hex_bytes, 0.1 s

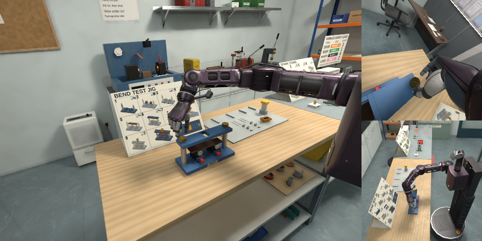R -14 315 553, 0 100 0, -56 0 -83, 23, tips 13 15 104, 13 64 105, 5 37 62, -8 34 56, -18 33 50. Base. Camera 472, -3 43 90, 100 6 0

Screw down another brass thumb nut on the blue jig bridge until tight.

7FE80582980A7FC755B67800800800800800800800800800800800800800800800800800800
